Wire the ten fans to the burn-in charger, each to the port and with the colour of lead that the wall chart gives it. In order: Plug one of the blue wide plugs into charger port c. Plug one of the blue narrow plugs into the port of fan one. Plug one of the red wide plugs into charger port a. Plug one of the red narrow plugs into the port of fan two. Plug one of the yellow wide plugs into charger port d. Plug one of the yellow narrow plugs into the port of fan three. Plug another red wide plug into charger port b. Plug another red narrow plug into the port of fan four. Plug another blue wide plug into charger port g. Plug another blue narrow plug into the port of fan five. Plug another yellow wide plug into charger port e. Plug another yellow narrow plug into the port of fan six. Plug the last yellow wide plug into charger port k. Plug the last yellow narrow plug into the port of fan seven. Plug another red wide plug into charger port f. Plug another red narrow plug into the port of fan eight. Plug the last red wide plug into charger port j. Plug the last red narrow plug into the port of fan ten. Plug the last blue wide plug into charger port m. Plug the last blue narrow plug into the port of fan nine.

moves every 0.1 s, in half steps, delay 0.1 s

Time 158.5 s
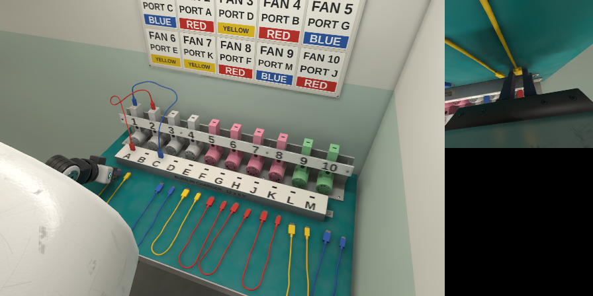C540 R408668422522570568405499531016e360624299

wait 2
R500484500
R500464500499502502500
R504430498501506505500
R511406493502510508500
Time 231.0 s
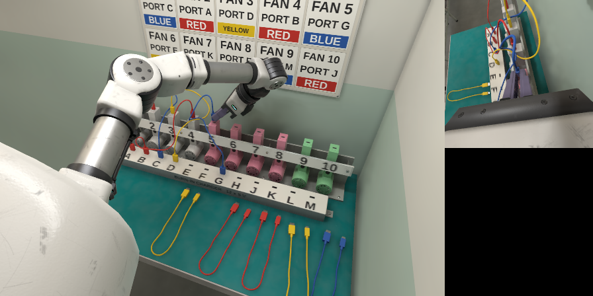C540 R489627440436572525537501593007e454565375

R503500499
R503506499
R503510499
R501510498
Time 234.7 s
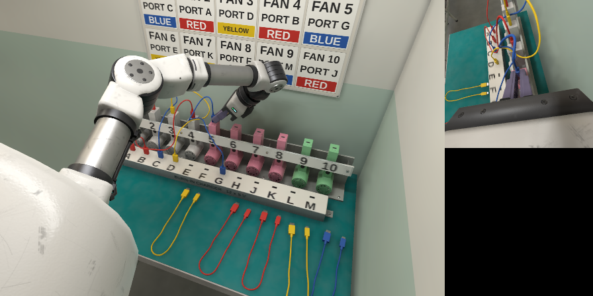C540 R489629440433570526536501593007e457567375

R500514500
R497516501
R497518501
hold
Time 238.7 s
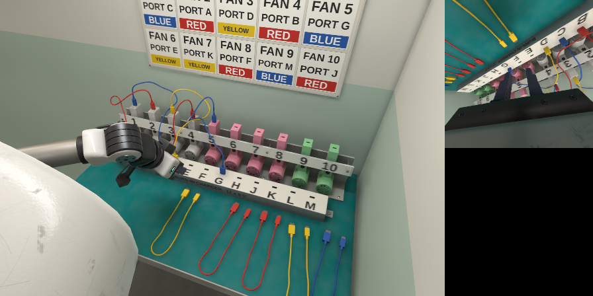C540 R465641393531575558416493554030e361598328

R497592512510464476500
R500570512507478488500
R499546509505486496500
R500522504
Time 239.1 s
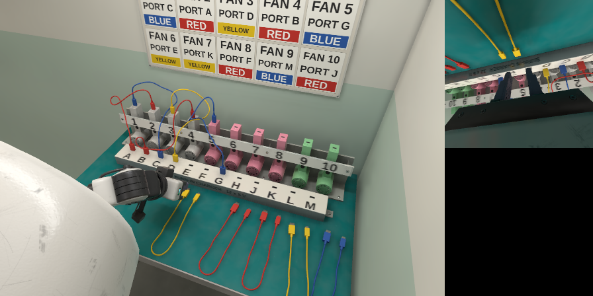C540 R464656395528568567407501537030e364619323

R502508501500498500500
hold
hold
hold
R501514505
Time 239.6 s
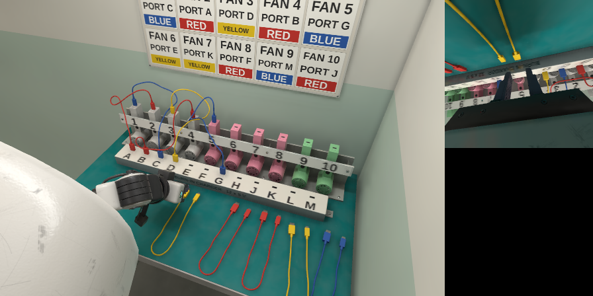C540 R464657395527568568407501537030e364620323

R503530514499500502500
R507548519
R508552521498500503500
R507542516
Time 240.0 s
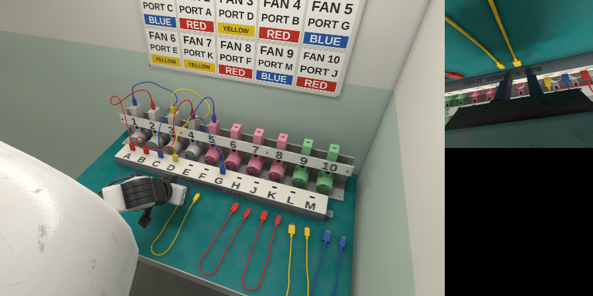C540 R465664398527569567407500536030e366623324

R503524511
hold
hold
hold
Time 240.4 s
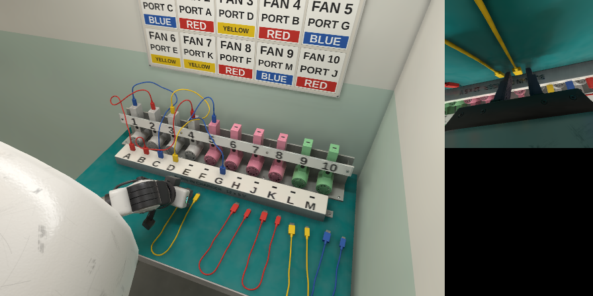C540 R466668400526570567407500537030e368625325

R500500500500500500470
hold
hold
hold
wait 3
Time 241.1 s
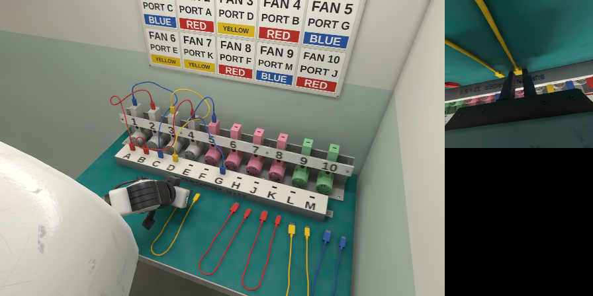C540 R466668400526570567407500537016e368625325

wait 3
R500484500502502504500
R500466500504508509500
R500448500510524522500
R497442501515540537500
R497450501520558555500e487362548
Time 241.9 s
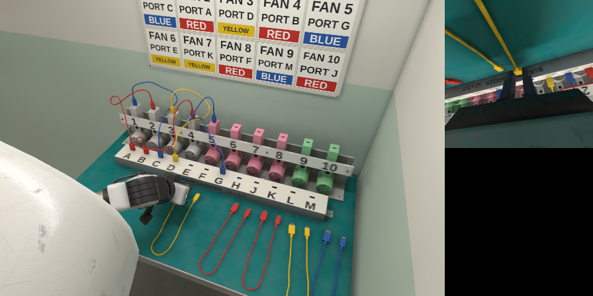C540 R466662400526569567410492543016e367620328

R497464501525570567500e499348548
R495474501528576573500
R493478503528576573500e521348534
R494482506528578573500e538352530
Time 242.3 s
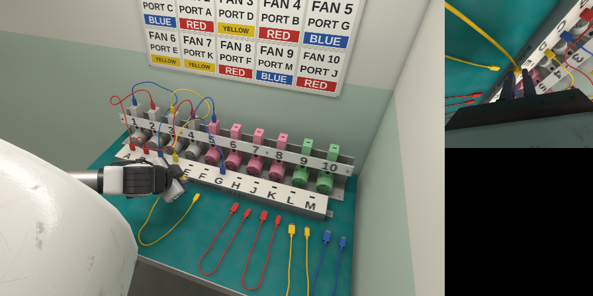C540 R465653400526569567459445573016e367583339

R496486507528578573500e533394518
R496490510528578573500e519442507
R497492512528578573500e506478501
R496494514530578574500e503498499
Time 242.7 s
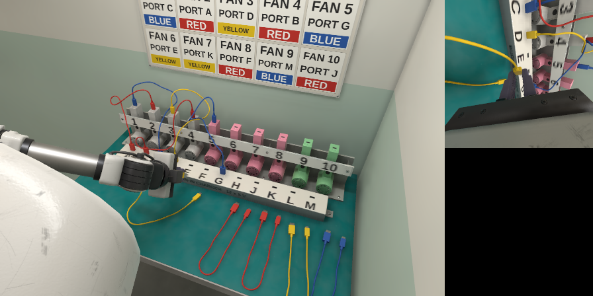C540 R464650402526570567532428562016e371568341

R496496514530578574500e504496500
R498496515530576574500e503496502
R500496519530576574500e500502504
R506502532528576573500e511506516
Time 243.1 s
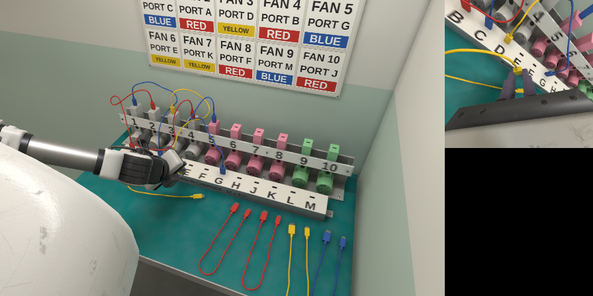C540 R464649405526569567587453515016e372568341

R513506548525572570500e528496531
R519514561520556555500e539494543
R522518563515538537500e532510543
R517518548507518519500e522522532
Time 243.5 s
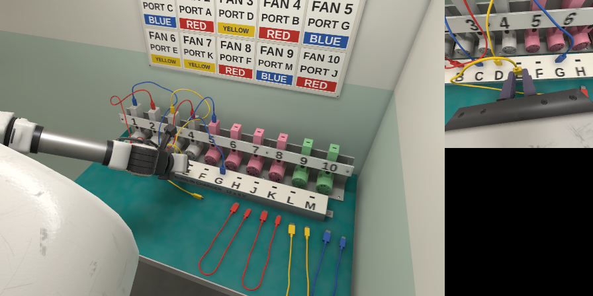C540 R467651415526570567595495469016e378568349

R511514528
hold
hold
hold
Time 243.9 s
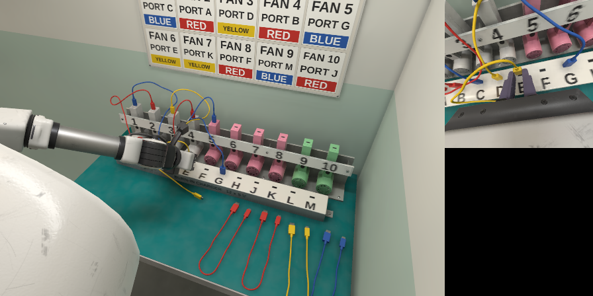C540 R469654420525570567593500464016e379570351

R500500500
R500500500500502500500
hold
hold
hold
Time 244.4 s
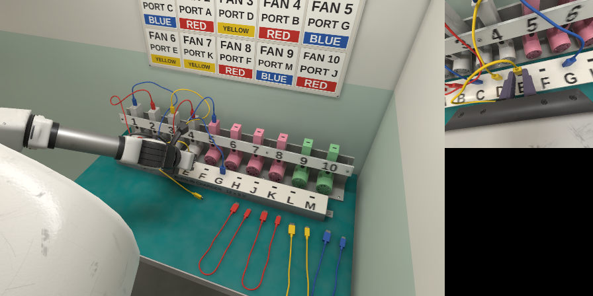C540 R469654420526570567593500463016e379570351

hold
R500504500
R501508503499498502500
R501512503
R501510503
R499510502
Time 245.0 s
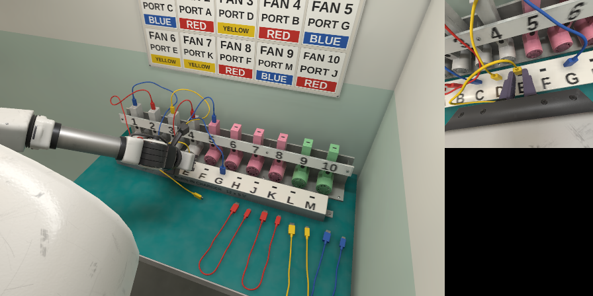C540 R469655421525570567593501464016e380571352

R499510502
R499510502
R498512503
R501512503499500502500
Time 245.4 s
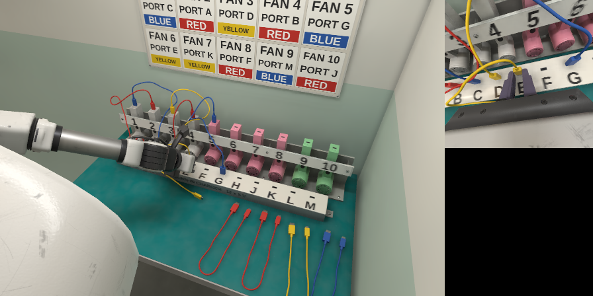C540 R469657421525570567593501464016e380573352

R503514502
R502514504
R501514503
R500516504
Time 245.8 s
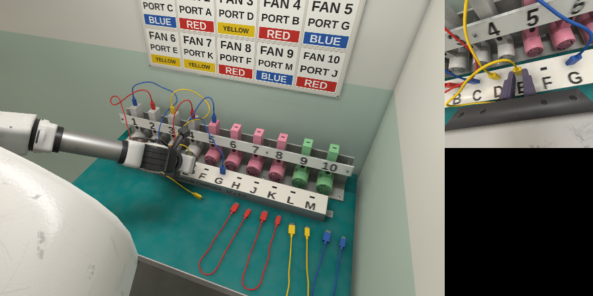C540 R469657421525570567593502464016e380573353

R501520505
R501522505
R501520505
R501518505
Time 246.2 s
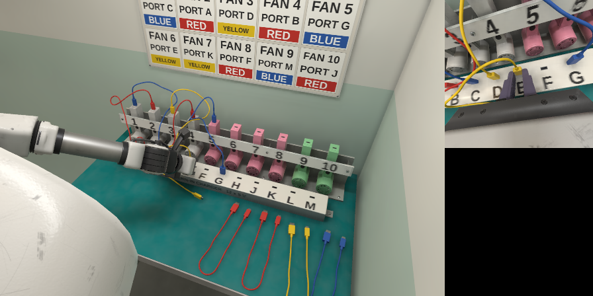C540 R469658421525570567593502464016e380575353

hold
R501508503
R500500500
R498498499
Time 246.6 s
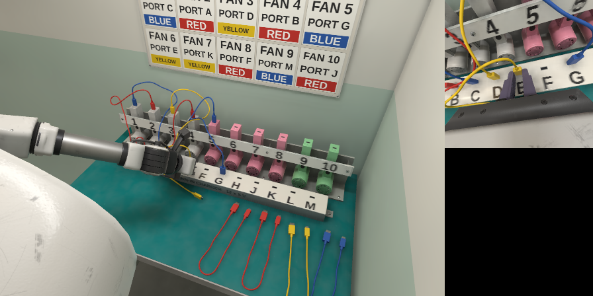C540 R469658421525570567593501464016e380574353

hold
hold
R501498498500500500514
hold
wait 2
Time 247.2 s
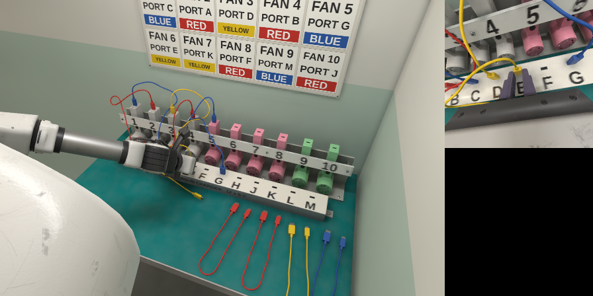C540 R469658421525570567593501464016e380574353

R498498499
R498500499
hold
hold
hold
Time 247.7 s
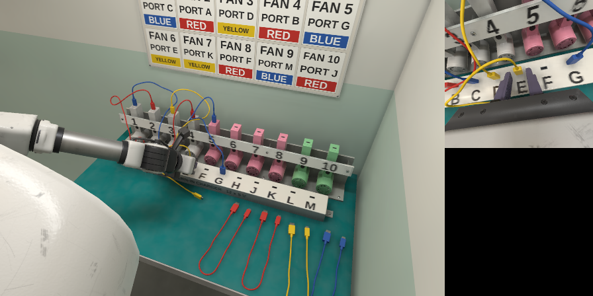C540 R469658421525570567593501464030e380574353

R496490491
R492478479498498499500
R486462461488492500500
R481456446475482499497e498432476
R478462440456466499500e502450482
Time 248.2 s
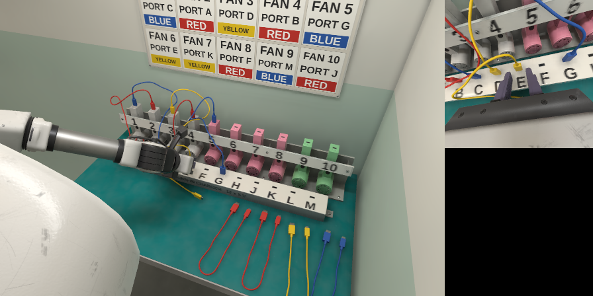C540 R467653415523574564595499467030e379565349

R479474438440452498500e498496496
R486486442429446489500e495522504
R495494450427440474500e489534503
R503502464426436457500e476554493
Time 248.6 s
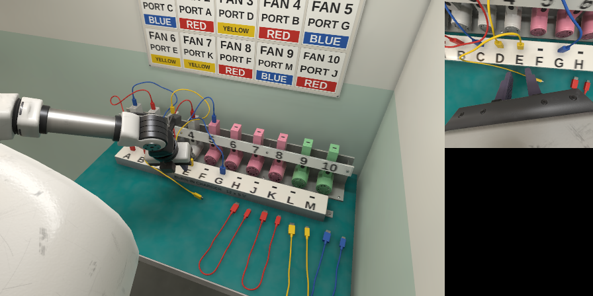C540 R463648403511593534599487503027e378566348

R512508477425436442500e464592485
R515512488423436439500
R515510491419440441500
R517516492422446448500
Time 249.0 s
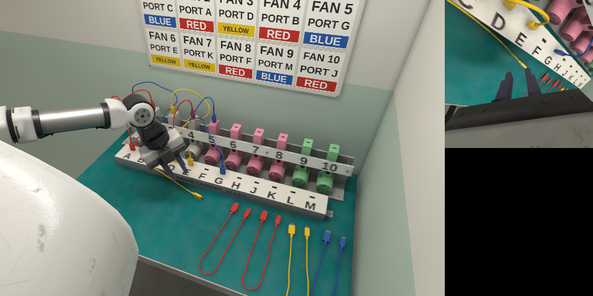C540 R465650399541591495576469557027e371586345

R520524494428454453500
R522530495446466462500
R521530496470478472500
R514520499489488484500
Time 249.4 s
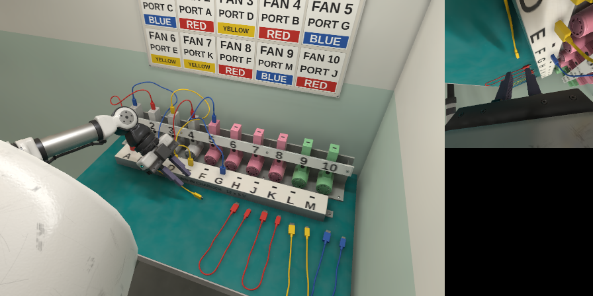C540 R469655398570566475547483587027e371605342

R506510501
hold
R500500500500500500500
hold
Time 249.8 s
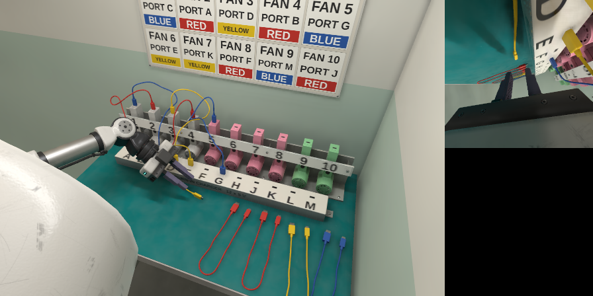C540 R470656398575562476543483589027e371608341

R501504498
R507516497499500502500
R515530495
R524544496499500502500
R526550495499500502500
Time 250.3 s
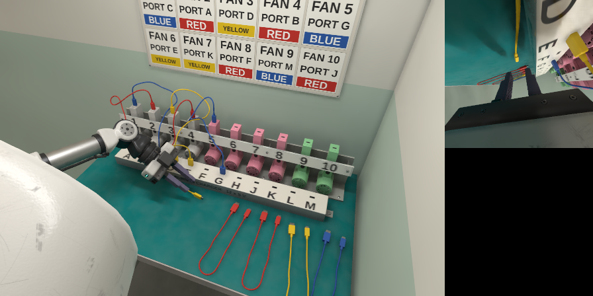C540 R472659397574563476543484589027e372609342

R519538495
R511522497
R503508499
hold
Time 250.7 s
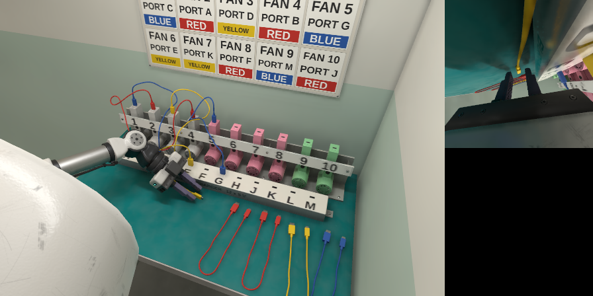C540 R476667396574563475543484589027e374613344

R500500500500500500473
hold
hold
R500500500
hold
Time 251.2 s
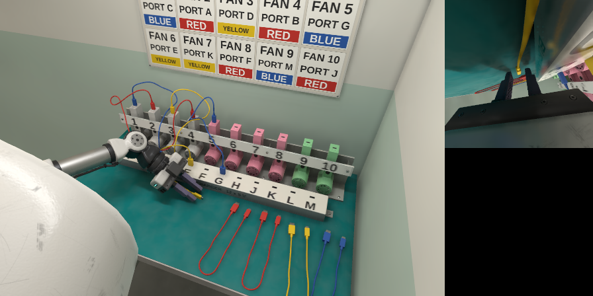C540 R476667396574563475543484589014e374613344

hold
hold
hold
R500484500501498503500
R500462500502498508500
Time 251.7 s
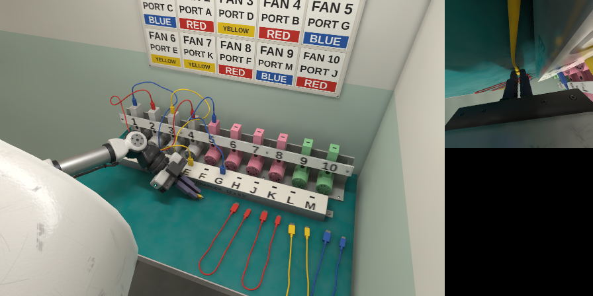C540 R476667396573563475543485589007e374612344

R503428499508496521500
R509404496512494538500
R516394493518492558500e520344540
R521392492523490573500e551340550
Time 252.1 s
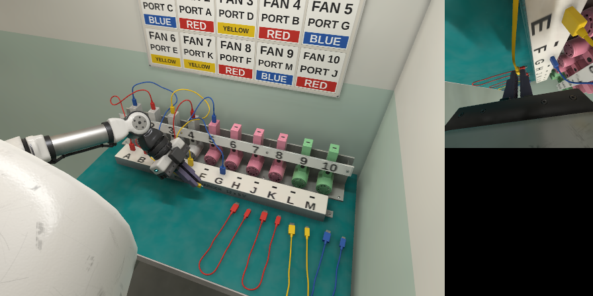C540 R477649396556581484543488590007e375589349

R525394497528488581500e591326558
R527394505530488584500e626324558
R537404527530488582500e654386571
R549418554527490578500e672456579
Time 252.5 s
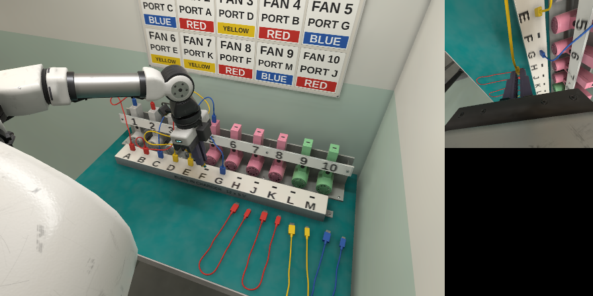C540 R483628397504600506541493591007e398558361

R560432579525492574500e692478573
R564442591523492573500
R567456597521494562500
R566476599515496549500e685506512
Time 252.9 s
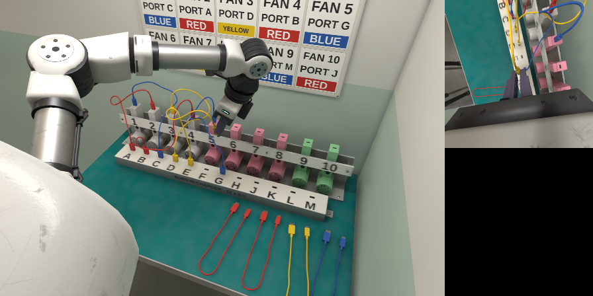C540 R496615414457588520537498593007e437554372

R556504596510498534500
R547524585507500523500
R528544562503500514500
R514556539
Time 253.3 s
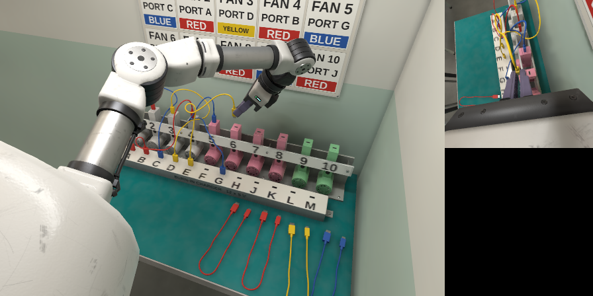C540 R507617430441577523536499593007e463561373

R504552521
R500538512
R501520505
hold
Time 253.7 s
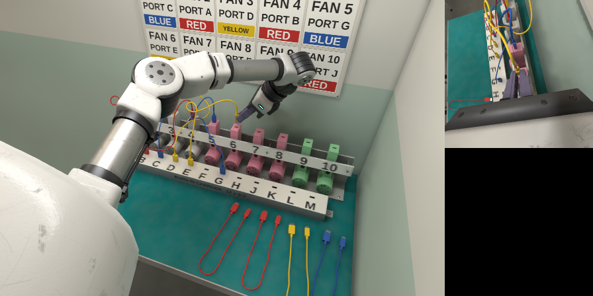C540 R507625433441577523536500593007e465566373

hold
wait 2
R498506499
R497510501
R497512501502500501500
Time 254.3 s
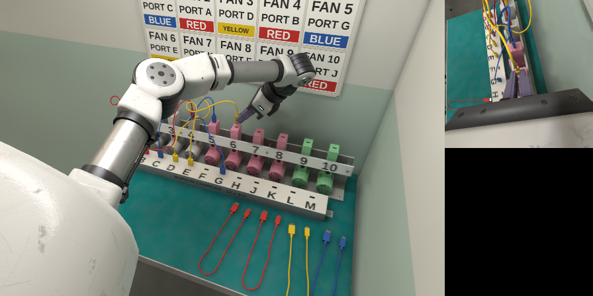C540 R507626433441577523536500593007e465567374

R498510499
R499510497
R500510500
R502512501
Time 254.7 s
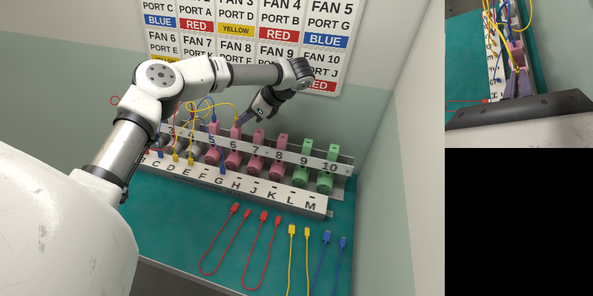C540 R507628433440577524536499593007e465567374

R501512498
R500514500
R496516502
hold
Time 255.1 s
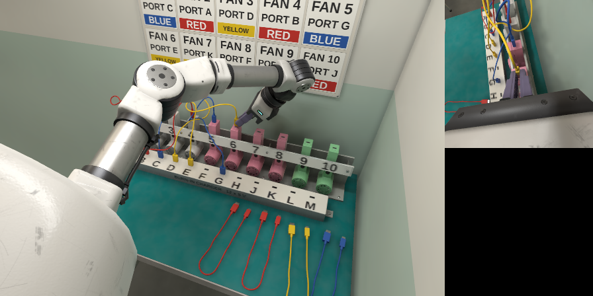C540 R507628433440576524536499593007e465568374

R497514501
R500514500
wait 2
R497518501
R497522501
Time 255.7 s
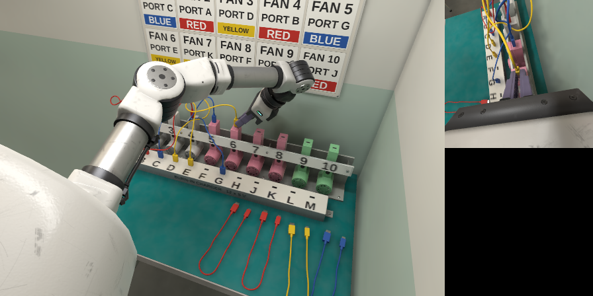C540 R507629433440576524536499593007e465568374

R497522501
R497518501
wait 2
R500510500
R503502499
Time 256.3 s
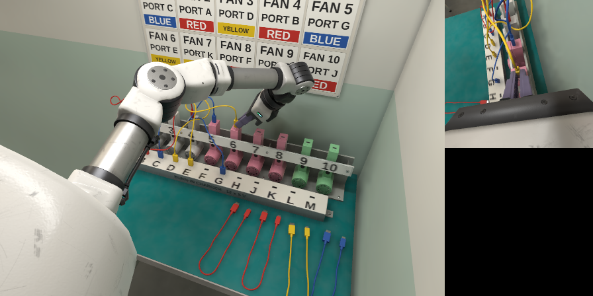C540 R507629433440576525536499593007e465569374

R503500499
hold
hold
hold
R501500498498500499514
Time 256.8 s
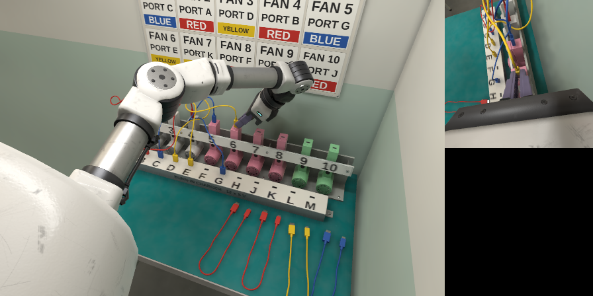C540 R507629433440577524536500593007e465568374

hold
hold
hold
hold
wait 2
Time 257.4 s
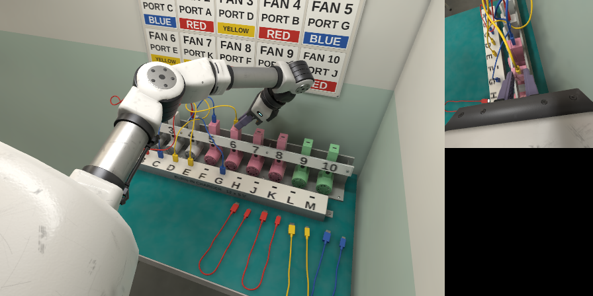C540 R507629433440577523536500593021e465568374

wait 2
R504484500501502494500
R510464499502504485500
R517430499503508464500
R518406497503512445500
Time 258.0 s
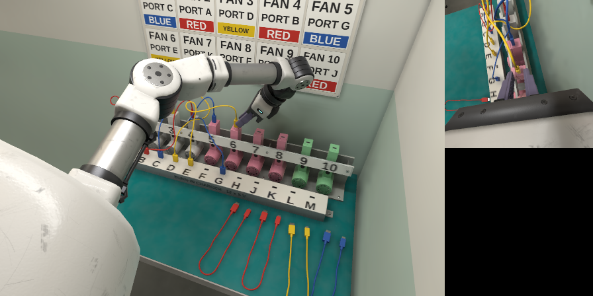C540 R508625433446581525538496592021e460563374

R512392491502518428500
R506396475500522420500e328478493
R496418449500514427500e331528497
R491450419499500441504e354548493
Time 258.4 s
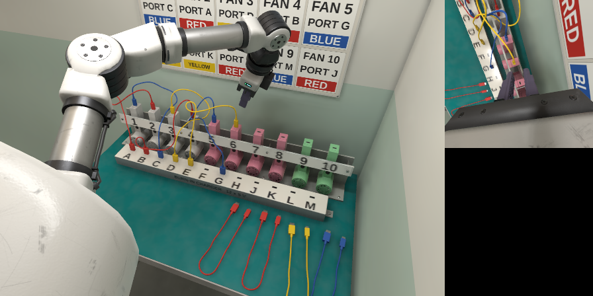C540 R511607431487595530543478588021e437555373

R492484394496484457500e393528484
R492504378493474473506e424508479
R493514369491470480500
R494518368488468481500
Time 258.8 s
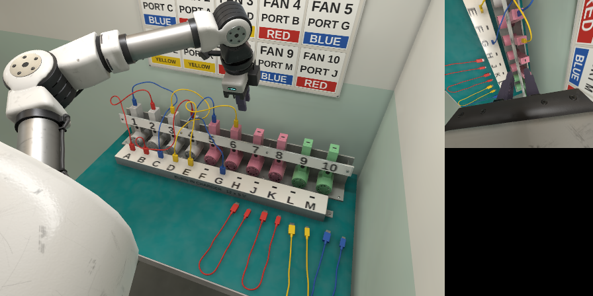C540 R509601408517594530524467591027e411561369

R495518370488466481500
R497522374490464482503
R514534389495458481500
R532550409502448478500e526488507
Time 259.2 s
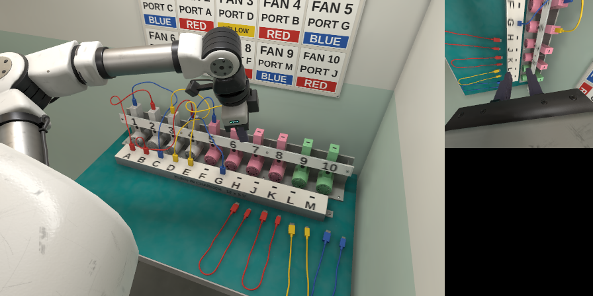C540 R509605382523593529497471596030e406559366

R554568430509438473500e565512532
R569580448517432468500e607526547
R578584456520430463500e641528546
R580584457521430459500e663528536
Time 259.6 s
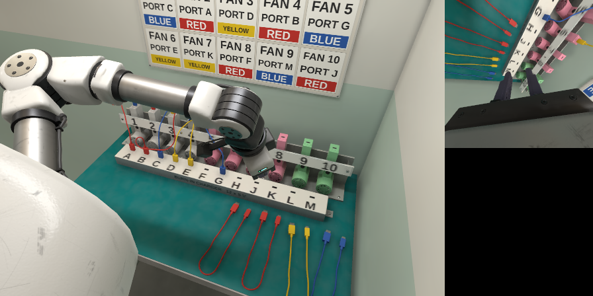C540 R520619369524585546452469582030e425562373

R578582456521432454500e676534523
R576582460522436453500e682546508
R564586469522444457500e670544491
R549588478520454463500e652528474
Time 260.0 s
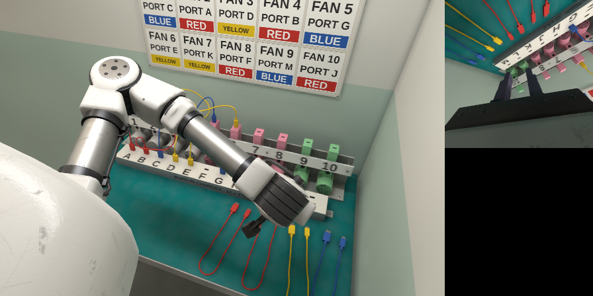C540 R536636361522569569414481547030e460570376

R526588495517464475500e621512466
R511582509514474485500e584520474
R501564514510482492500e549530485
R498544511505488496500
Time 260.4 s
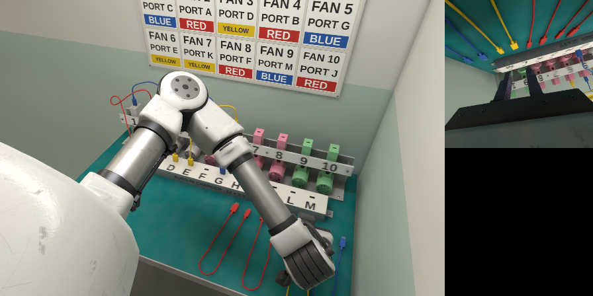C540 R541653360515558580403492524030e479575370

R498520503
hold
R500500500
hold
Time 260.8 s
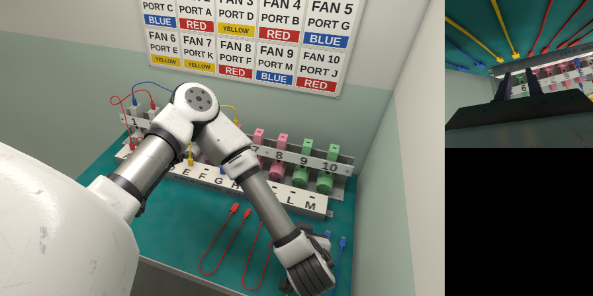C540 R541657361512556582402493520030e480577370

hold
R500514507495500497500
R501530517490500494500
R500546526485500493500
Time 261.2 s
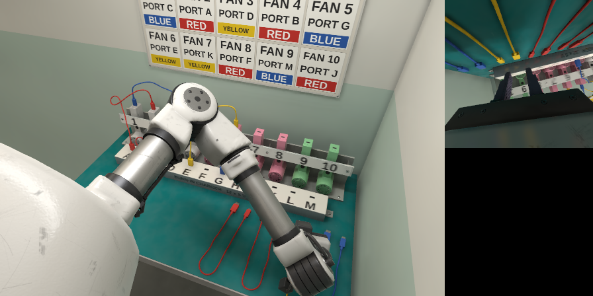C540 R541659362513558580402494520030e480577370

R502550527485502493500
R504540521
R503524511
R501508505
